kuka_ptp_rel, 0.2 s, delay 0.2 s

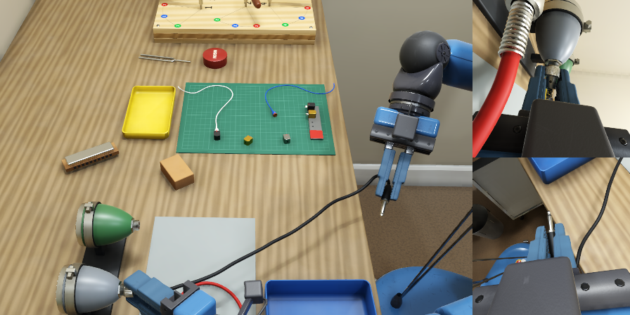R joints -17 -24 139 36 -80 -45, 333 -3 83, 30 70 -64, 92 -40 0, 11. L joints 10 19 71 80 -53 -4, 706 151 72, 73 -66 -14, -1 -21 98, 18. Torso joints 609. Base. Camera 593 554 709, -3 -71 -70, -100 4 0

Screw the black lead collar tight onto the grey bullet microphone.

R: PTP_REL {A1 -0.01, A2 0.06, A3 -0.05, A4 -0.01, A5 -0.02, A6 0.02}
R: GRIP(0.0)
L: PTP_REL {A1 -2.96, A2 -0.38, A3 7.37, A4 -20.84, A5 -2.02, A6 3.40}
L: GRIP(8.0)
